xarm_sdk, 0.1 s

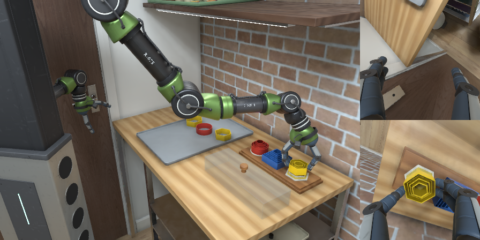R 239 -806 68, 0 2 -100, 30 95 1, 55, tips 0 -37 145, 12 36 147, -12 36 147. L 457 78 100, 53 -27 -80, -76 27 -60, 126, tips 0 75 145, 12 -74 147, -12 -74 147. Base. Camera -713 -603 682, 88 21 -43, 21 -98 -4
right.set_servo_cartesian([238.6, -805.8, 67.9, 179.2, -0.4, 162.5])
right.set_gripper_position(374)
right.move_thumb(0.0, -36.5, 145.1)
right.move_index(11.5, 36.1, 146.6)
right.move_middle(-11.5, 36.0, 146.5)
left.set_servo_cartesian([457.4, 77.9, 99.6, -143.3, -3.7, -112.1])
left.set_gripper_position(850)
left.move_thumb(0.0, 75.2, 145.4)
left.move_index(11.5, -74.1, 146.5)
left.move_middle(-11.5, -74.1, 146.5)
base.move(0.0, 0.0, 0.0)

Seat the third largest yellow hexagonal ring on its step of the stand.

right.set_servo_cartesian([238.5, -804.9, 56.6, 179.1, 0.1, 162.4])
right.set_gripper_position(275)
right.move_thumb(0.0, -27.4, 144.1)
right.move_index(11.5, 28.7, 145.6)
right.move_middle(-11.5, 28.6, 145.5)
left.set_servo_cartesian([457.3, 78.2, 99.6, -143.3, -3.8, -112.1])
base.move(-0.1, -0.3, 0.0)
